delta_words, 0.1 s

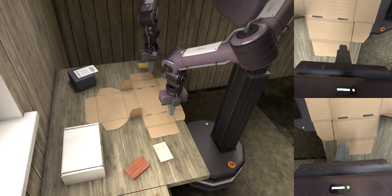R 30 693 1011, 0 100 -1, -97 0 -25, 0. L 116 695 682, -1 100 1, 97 0 25, 0. Base. Camera 1565, 1 67 74, 100 -1 0

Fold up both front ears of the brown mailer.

R right 40 down 28 away 25 tipaway 1 ccw 6 L right 47 down 27 near 2 tipnear 1 cw 5 open 1 B500500500
